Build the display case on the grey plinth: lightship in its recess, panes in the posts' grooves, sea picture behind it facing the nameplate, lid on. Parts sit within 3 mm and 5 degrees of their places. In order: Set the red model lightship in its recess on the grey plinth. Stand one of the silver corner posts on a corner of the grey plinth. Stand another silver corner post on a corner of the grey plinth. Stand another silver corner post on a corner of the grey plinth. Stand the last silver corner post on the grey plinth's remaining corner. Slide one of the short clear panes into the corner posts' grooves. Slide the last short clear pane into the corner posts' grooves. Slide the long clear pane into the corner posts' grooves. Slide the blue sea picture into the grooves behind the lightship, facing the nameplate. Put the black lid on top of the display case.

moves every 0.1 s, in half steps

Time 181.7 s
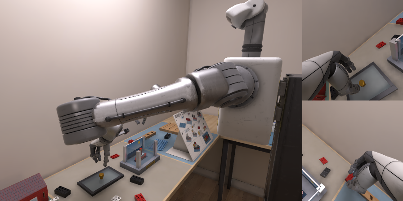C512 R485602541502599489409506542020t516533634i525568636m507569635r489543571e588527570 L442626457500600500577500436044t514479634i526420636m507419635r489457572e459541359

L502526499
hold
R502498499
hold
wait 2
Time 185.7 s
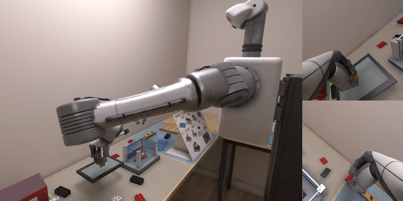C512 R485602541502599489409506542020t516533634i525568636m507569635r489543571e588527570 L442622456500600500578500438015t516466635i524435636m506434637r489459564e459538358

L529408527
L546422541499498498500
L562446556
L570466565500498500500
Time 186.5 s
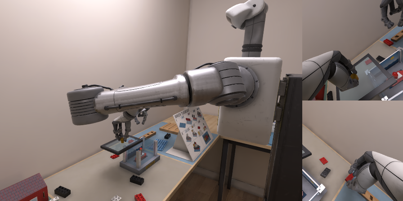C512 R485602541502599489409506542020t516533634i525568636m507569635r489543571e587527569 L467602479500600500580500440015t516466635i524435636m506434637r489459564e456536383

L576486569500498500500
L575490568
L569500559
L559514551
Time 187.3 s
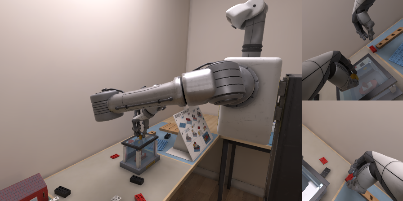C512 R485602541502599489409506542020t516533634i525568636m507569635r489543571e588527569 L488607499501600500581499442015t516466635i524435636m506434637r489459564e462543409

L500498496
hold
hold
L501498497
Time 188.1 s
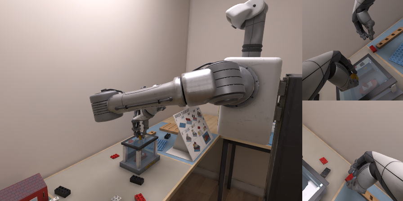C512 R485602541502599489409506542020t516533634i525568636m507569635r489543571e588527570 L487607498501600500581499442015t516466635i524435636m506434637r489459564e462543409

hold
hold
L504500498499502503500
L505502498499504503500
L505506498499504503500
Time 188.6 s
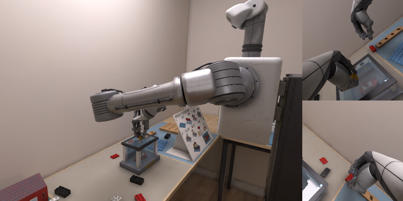C512 R485602541502599489409506542020t516533634i525568636m507569635r489543571e588527570 L488607498500600499580500440015t516466635i524435636m506434637r489459564e462543409

L504508498
L503508497
L501508497
L501508497
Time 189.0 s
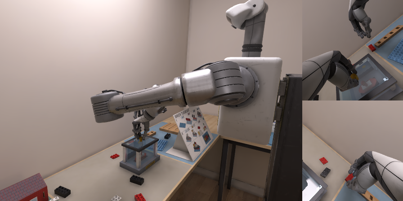C512 R485602541502599489409506542020t516533634i525568636m507569635r489543571e588527570 L488610498499600499580500440015t516466635i524435636m506434637r489459564e463544410

L501510497
L501510497
L501508497
hold
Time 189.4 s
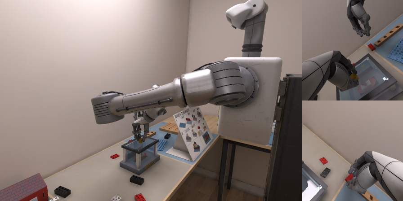C512 R485602541502599489409506542020t516533634i525568636m507569635r489543571e588527570 L488612498499600499580500440015t516466635i524435636m506434637r489459564e463545410

L503502497
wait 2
Lt500498500i500501500m500504499
L501500497t500499500i500501500m500501500
Lt500500499i500499500m500499500
Lt500500499
Li500499500m500499500
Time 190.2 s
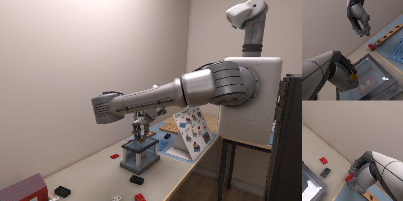C512 R485602541502599489409506542020t516533634i525568636m507569635r489543571e587527569 L488612498499600499580500440018t515468635i525434636m506432637r489459564e463545410

L501498497t500501500i500499500m500499500
Lt500503500i499496499m500496499
L501496497t499506500i500492499m500493499r500499503
L501494497t499507500i501491500m500492499r500499505
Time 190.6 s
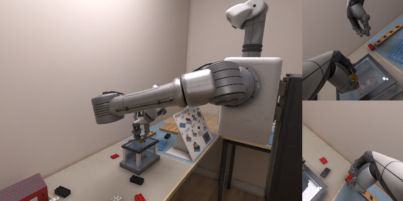C512 R485602541502599489409506542020t516533634i525568636m507569635r489543571e588527570 L488612498499600499580500440029t515472634i524428635m506427636r489459565e463545410

L501492497t499508500i501491500m501492500r500499505
L501482497i501494500m501494500r500498504
L501468497r500498503
L501450497t500501500
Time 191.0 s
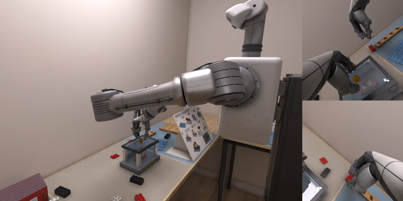C512 R485602541502599489409506542020t516533634i525568636m507569635r489543571e588527570 L488607498499600499580500440042t514479634i525420636m507420636r489457571e462543410

L501434497m500500499
L501420497e492462501
L501416497
L501428497
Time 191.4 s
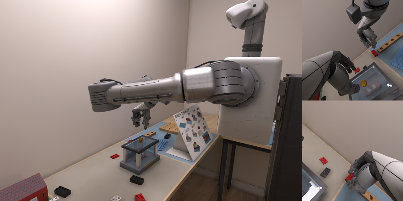C512 R485602541502599489409506542020t516533634i525568636m507569635r489543571e588527569 L488590498499600500580501440042t514479634i526420636m507420635r489456571e461534410

L501444497
L501468497
hold
hold
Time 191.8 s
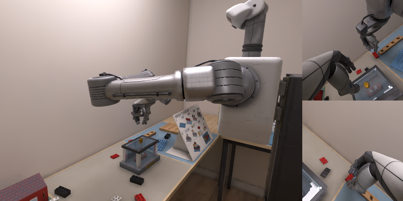C512 R485602541502599489409506542020t516533634i525568636m507569635r489543571e588527569 L488585498499600499580500440042t514479634i526420636m507420635r489456571e460529411

hold
hold
L501498497
hold
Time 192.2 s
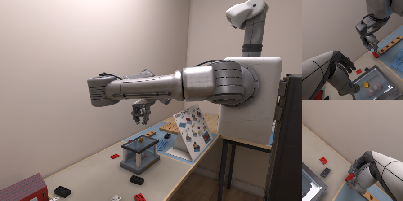C512 R485602541502599489409506542020t516533634i525568636m507569635r489543571e588527569 L488585498499600499580500440042t514479634i526420636m507420635r489456571e460529411

hold
hold
hold
hold
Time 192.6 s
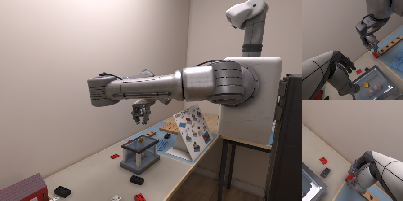C512 R485602541502599489409506542020t516533634i525568636m507569635r489543571e588527569 L488585498499600499580500440042t514479634i526420636m507420635r489456571e460529411

done
